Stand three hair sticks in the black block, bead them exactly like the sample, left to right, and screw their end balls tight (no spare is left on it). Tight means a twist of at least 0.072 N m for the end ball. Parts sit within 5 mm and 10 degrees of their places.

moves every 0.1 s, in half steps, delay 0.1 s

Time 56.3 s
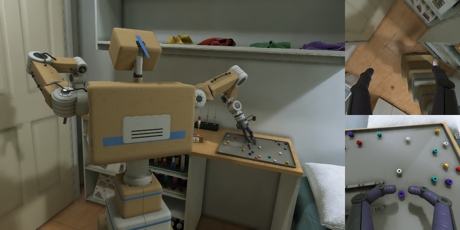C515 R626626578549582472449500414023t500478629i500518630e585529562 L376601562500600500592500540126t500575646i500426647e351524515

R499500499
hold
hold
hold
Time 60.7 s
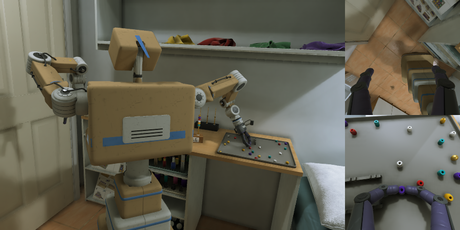C515 R624633580549583471449500414011t500485629i500513630e586535564 L376601562500600500592500540126t500575646i500426647e351524515

R497472497
R494462502500498500500
R479450524500484500500
R460442549500470500500e462448518
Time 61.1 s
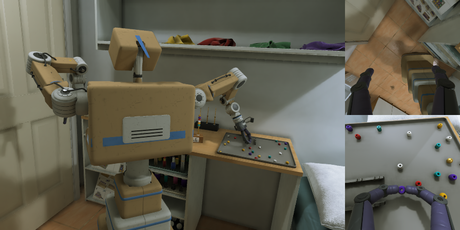C515 R623627581549583472451500413011t500485629i500513630e584529563 L376601562500600500592500540126t500575646i500426647e351524515

R445442565500460500500e452444524
R438448574499456501500
R436452578499454501500
R437454577500454500500
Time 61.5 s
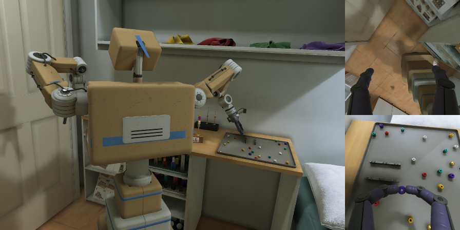C515 R612616596555583488479499402011t500485629i500513630e575519567 L376601562500600500592500540126t500575646i500426647e351524515

R437452577501454501500
R436450578501454501500e470476508
R436450578501452501500
R437452580500452500500
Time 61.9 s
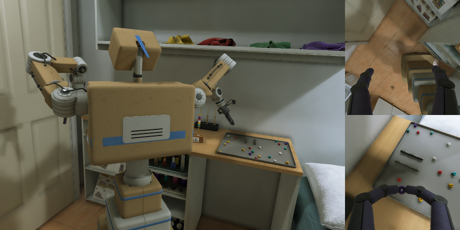C515 R598606613556583506512500401011t500485629i500513630e568513569 L376601562500600500592500540126t500575646i500426647e351524515

R437452580500454500500
R434452580501452501500e484494509
R437454577501452501500e495502507
R439458579503452500500e492506512
